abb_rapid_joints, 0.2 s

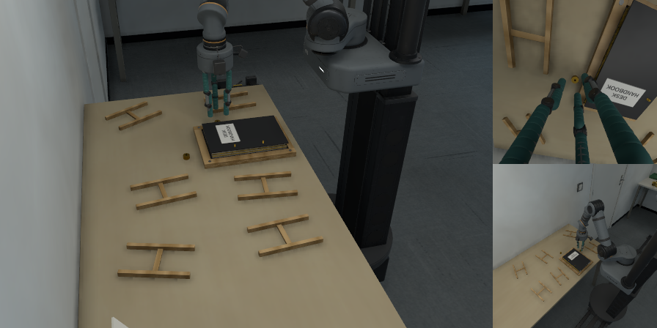R joints -50 66 32 126 -7 26 -83, 450 33 52, 0 0 -100, -86 50 0, 40. Torso joints 748. Base. Camera 686 1379 814, -19 -79 -58, -97 24 0
MoveAbsJ [-49.7,66.3,32.1,125.9,-6.7,25.8,-82.9], vmax, fine, tool0;
g_MoveTo 39.6;
Set_torso [748.3];
Set_base [0.0,0.0,0.0];

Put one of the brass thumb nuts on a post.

MoveAbsJ [-50.2,66.3,35.6,125.3,-7.0,22.4,-80.5], vmax, fine, tool0;
g_MoveTo 34.5;
